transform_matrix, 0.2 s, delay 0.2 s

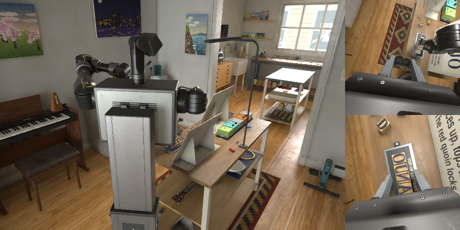R 610 -154 66, 40 -26 -88, -54 -84 0, 58. L 509 106 363, 48 -28 -83, -50 -87 0, 41. Base. Camera -956 -242 893, 92 8 -38, 9 -100 1
right matrix: 0.736 -0.543 0.404 0.610 -0.475 -0.840 -0.264 -0.154 0.483 0.002 -0.876 0.066; gripper: 0.058
left matrix: 0.718 -0.501 0.484 0.509 -0.417 -0.866 -0.277 0.106 0.557 -0.003 -0.830 0.363; gripper: 0.041
base: 0.000 0.000 0.000

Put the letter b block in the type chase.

right matrix: 0.746 -0.542 0.387 0.609 -0.483 -0.841 -0.245 -0.208 0.458 -0.004 -0.889 0.146
left matrix: 0.717 -0.501 0.486 0.509 -0.417 -0.866 -0.276 0.106 0.559 -0.005 -0.829 0.364; gripper: 0.031
